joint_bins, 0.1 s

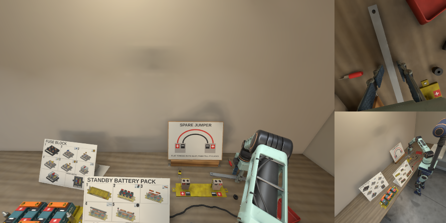R joints 38 65 4 69 -4 46 -114, 528 -362 22, 0 1 -100, -99 17 0, 46. Torso joints 449. Base. Camera 12 135 797, 90 0 -44, 0 -100 0

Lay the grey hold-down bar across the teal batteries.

128 128 128 128 128 128 128 23 128 128 128 128
